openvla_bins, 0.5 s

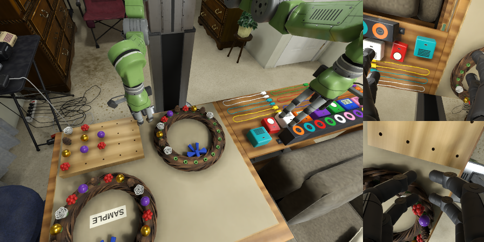R -153 -12 626, -5 59 81, -55 -69 47, 15, tips 19 -16 147, 18 16 147, -18 15 147, -18 -15 146. L 383 -33 510, -6 58 81, -88 36 -32, 126, tips 18 74 147, 18 -74 147, -18 -74 147, -18 74 147. Base. Camera 627, 6 -59 -81

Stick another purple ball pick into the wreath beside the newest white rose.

35 146 111 128 136 140 31 128 128 128 128 128 128 128 128 128 128 128 128 128 128 128 128 128 128 255 128 128 128 128 128 128 128 128 128 128 128 128 128 128 128
